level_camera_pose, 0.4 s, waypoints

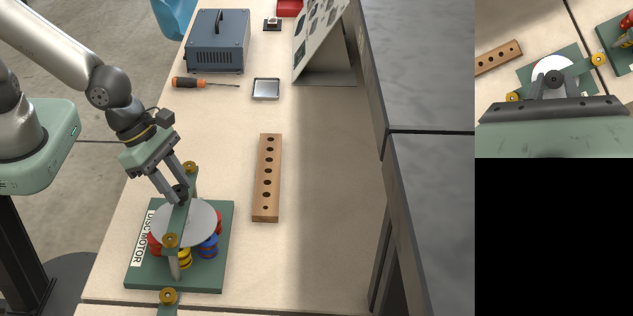R -134 628 674, 45 87 -21, -43 0 -90, 35. Camera 782, -3 64 77, 100 4 0
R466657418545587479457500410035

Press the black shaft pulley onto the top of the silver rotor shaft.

R466659418545587478457500410025
